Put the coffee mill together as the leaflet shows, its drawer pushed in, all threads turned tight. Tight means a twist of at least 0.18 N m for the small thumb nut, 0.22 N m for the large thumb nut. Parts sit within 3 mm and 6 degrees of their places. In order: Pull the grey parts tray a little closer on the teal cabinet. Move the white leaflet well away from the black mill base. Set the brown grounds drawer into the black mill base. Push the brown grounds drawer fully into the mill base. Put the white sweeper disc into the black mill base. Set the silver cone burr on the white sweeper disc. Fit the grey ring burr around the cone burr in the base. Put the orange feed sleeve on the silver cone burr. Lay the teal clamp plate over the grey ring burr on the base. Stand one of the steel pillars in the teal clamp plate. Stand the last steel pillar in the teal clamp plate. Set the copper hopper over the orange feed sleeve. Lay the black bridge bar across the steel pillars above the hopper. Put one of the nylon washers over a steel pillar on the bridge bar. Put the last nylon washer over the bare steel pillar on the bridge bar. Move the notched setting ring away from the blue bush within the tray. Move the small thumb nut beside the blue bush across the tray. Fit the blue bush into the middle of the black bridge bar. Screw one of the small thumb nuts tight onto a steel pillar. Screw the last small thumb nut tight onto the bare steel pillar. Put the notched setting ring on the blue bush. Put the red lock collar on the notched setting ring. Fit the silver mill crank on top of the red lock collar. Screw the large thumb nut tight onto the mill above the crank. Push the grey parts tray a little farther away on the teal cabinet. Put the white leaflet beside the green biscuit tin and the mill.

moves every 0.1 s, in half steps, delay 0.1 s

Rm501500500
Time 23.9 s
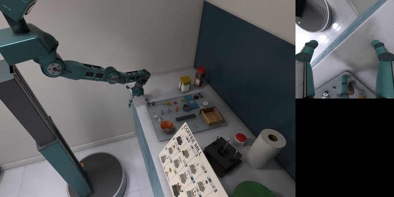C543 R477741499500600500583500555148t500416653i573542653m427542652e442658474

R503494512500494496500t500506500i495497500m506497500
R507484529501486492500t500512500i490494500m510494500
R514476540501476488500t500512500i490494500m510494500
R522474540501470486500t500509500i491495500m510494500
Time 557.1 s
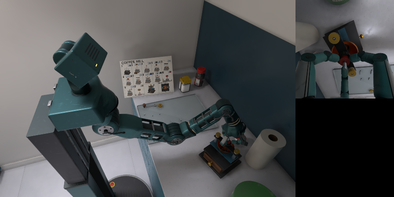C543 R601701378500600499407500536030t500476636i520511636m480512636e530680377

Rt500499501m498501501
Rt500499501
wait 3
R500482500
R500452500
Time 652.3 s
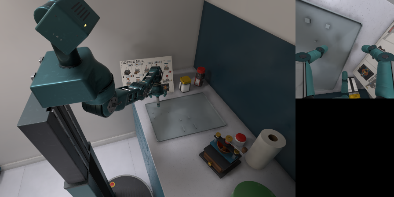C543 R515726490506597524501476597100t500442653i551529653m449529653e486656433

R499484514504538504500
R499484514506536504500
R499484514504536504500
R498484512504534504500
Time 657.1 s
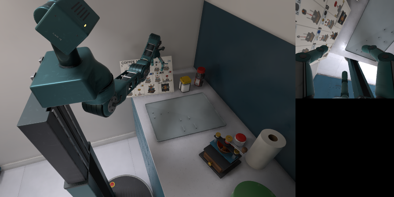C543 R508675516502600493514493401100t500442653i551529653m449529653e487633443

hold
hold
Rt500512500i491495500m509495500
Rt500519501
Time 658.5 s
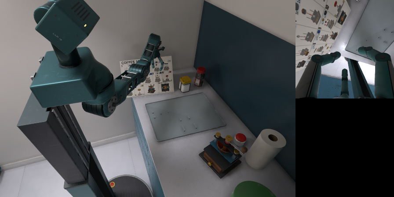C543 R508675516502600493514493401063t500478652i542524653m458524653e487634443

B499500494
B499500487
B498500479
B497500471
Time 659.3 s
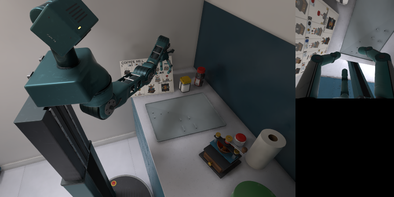C543 R525675506501600493502493400062t500479652i542524653m458524653e494634436

B494500441
R501500498 B494500436
B494500432
B493501429
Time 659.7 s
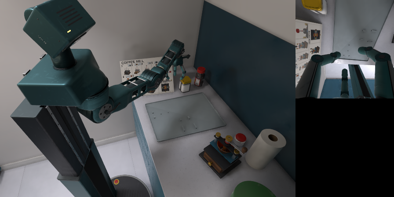C543 R546675488500600493485493401062t500479652i542524653m458524653e504634425

B492501425
B492501422
B492501420
B492501418
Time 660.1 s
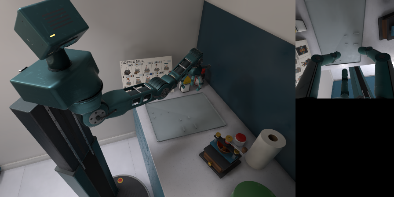C543 R569675459498600493463493407062t500479652i542524653m458524653e513634408

B492501416
B492501416
B492501416
B492501417
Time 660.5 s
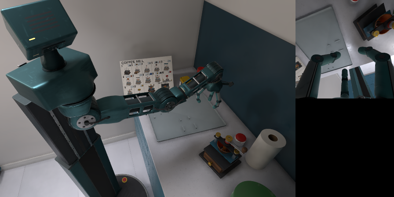C543 R585675423496600494441493420062t500479652i542524653m458524653e519634387

B492501419
B492501421
B493501423
B493501426
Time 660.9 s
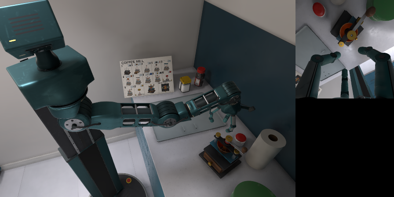C543 R592674384495600495423493437062t500479652i542524653m458524653e519634365

B493501429
B494501434
B495501439
B495501444
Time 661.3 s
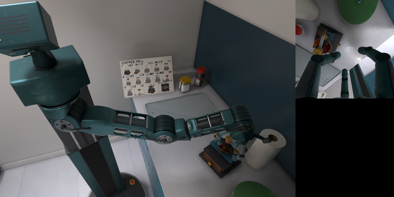C543 R590674350494600496411493455062t500479652i542524653m458524653e515634347

B495501449
B495501455
R500500502 B496501461
B497501468
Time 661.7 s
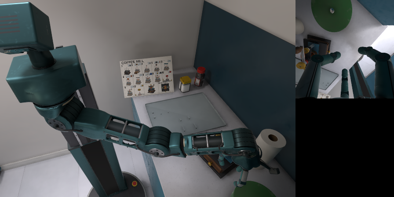C543 R584675325493600497405493470062t500479652i542524653m458524653e509634335

R502500502 B498501475
B499501482
B499501488
R500500502
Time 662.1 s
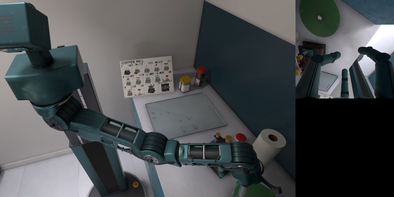C543 R580674314493600498403493477062t500479652i542524653m458524653e506633329

B492501499
B479501501
R498498504500500500500 B464500504
B453500508
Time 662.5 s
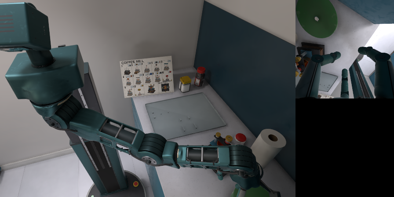C543 R578675313493600498402493480062t500479652i542524653m458524653e503634331

B445500506
B442500505
B444499505
B449499505
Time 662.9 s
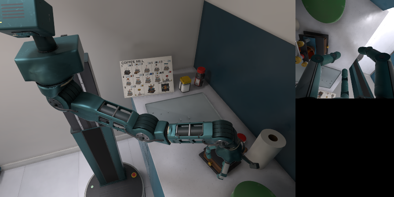C543 R572674338493600498403493479062t500479652i542524653m458524653e498633354

B460499503
B474499502
B488499502
B498499503
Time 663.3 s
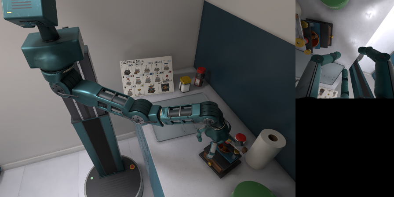C543 R567674357493600497403493478062t500479652i542524653m458524653e493633372

B502499507
B502499514
B502499522
R499496510 B502499530
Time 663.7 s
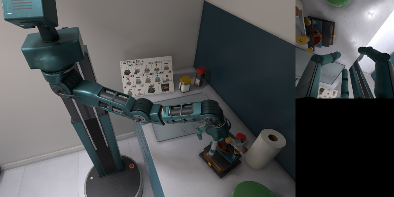C543 R569675359493600498403493475062t500479652i542524653m458524653e494633374

B503499537
B504499544
R502502498 B504499550
B504499555
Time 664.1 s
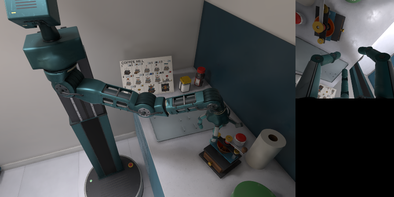C543 R574674377494600497407493465062t500479652i542524653m458524653e499633383

B505499560
B505500566
B505500571
B506500574
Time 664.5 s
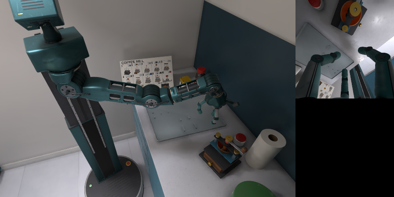C543 R580675406494600496414493449062t500479652i542524653m458524653e504633398

R500500500 B507500576
B507500580
R500500500 B506500583
B506500584
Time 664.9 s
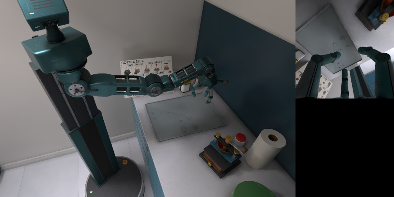C543 R578675443495600495428493431062t500479652i542524653m458524653e507633418

B507500585
B507500585
B507500586
B507500584
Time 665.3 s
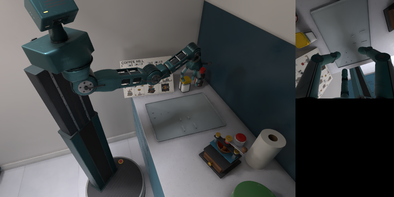C543 R567675482497600493448493415062t500479652i542524653m458524653e504633440

B507500583
B507500580
B506500577
B506500574
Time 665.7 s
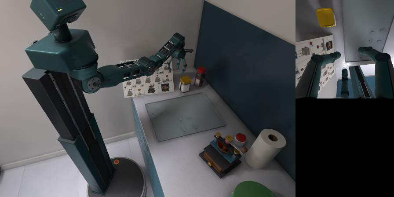C543 R547675516498600493471493405062t500479652i542524653m458524653e496633460

R499498498 B506500570
B506500565
R501500497 B505499560
B504499555
